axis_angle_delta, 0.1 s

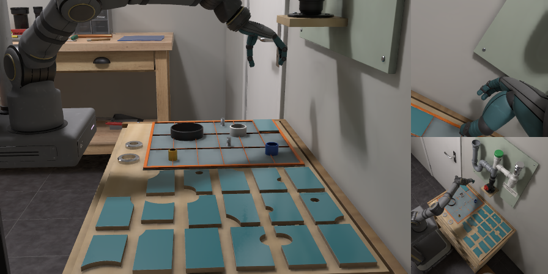R 651 -8 227, 17 15 -97, 97 -22 14, 60, tips 13 3 104, 18 76 105, 3 75 105. Base. Camera 435 -1156 406, 5 95 -31, 100 -5 0

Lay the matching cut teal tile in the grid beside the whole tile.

position: -3.0 -4.6 4.5; rotation: 0.42 -0.24 -0.87 6.9; gripper: 6.0; thumb: 0.0 -0.1 0.0; index: 0.0 0.0 0.0; middle: 0.0 0.0 0.0
base: 0.0 0.0 0.0
